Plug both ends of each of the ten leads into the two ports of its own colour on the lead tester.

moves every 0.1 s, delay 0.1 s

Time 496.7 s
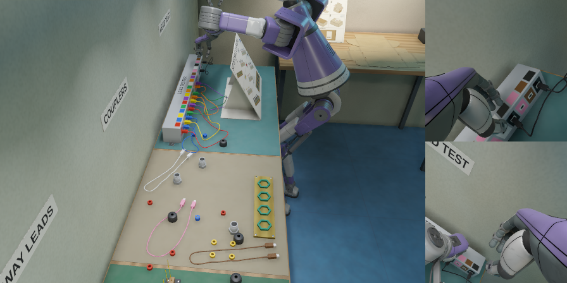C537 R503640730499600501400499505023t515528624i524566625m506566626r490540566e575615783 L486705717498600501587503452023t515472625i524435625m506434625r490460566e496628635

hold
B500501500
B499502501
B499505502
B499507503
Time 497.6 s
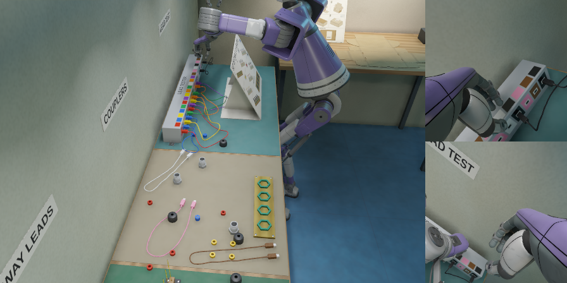C537 R501640724499600501400499504023t515528624i524566625m506566626r490540566e572615777 L484705711498600501588503453023t515472625i524435625m506434625r490460566e495628628

B496519506
B496521507
B496523508
B496526509
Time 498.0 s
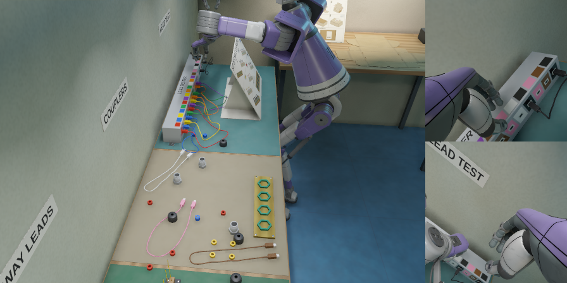C537 R497640714499600501400499502023t515528624i524566625m506566626r490540566e568615768 L481705700498600501589503454023t515472625i524435625m506434625r490460566e494628617

B495528510
B494530510
B494532511
B494533511
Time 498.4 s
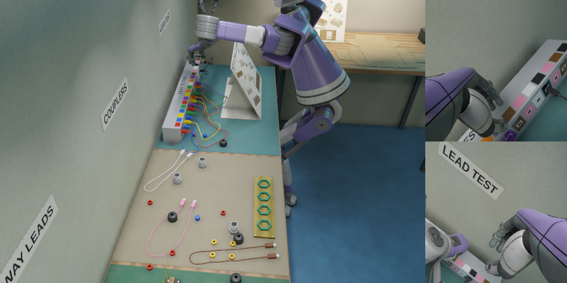C537 R493640699499600501400499499023t515528624i524566625m506566626r490540566e562615754 L477705685498600501590503457023t515472625i524435625m506434625r490460566e492628602

B494534511
B493536512
B493536513
B493538513
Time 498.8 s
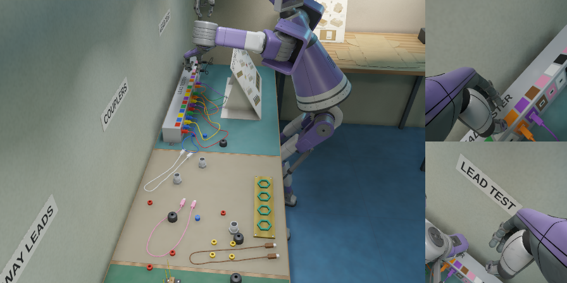C537 R488640681499600500400499496023t515528624i524566625m506566626r490540566e555615738 L473705667498600501592503460023t515472625i524435625m506434625r490460566e491628584

B493539513
B492541514
B492542514
B492541514
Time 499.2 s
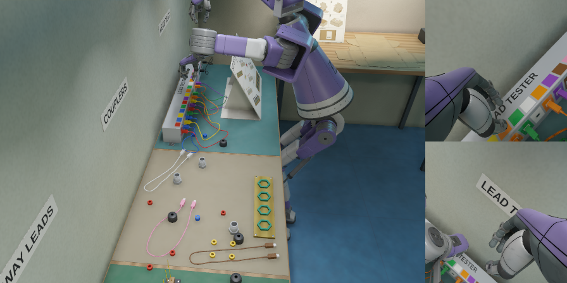C537 R484640661499600500400499492023t515528624i524566625m506566626r490540566e548615720 L469705645498600501593503463023t515472625i524435625m506434625r490460566e490628563

B492543514
B492542515
B492543515
B492542515
